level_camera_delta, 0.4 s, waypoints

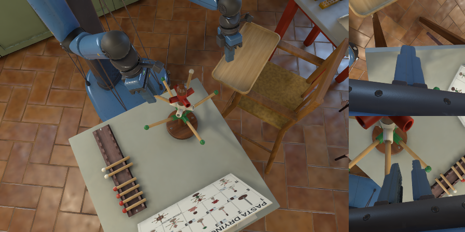R -96 783 389, 34 91 -23, -9 -21 -97, 20. L 190 881 599, 13 95 -27, 39 -30 -87, 0. Base. Camera 1859, -3 93 38, 100 3 0

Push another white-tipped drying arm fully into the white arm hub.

R412593397513463505500 L500500500 B500500500
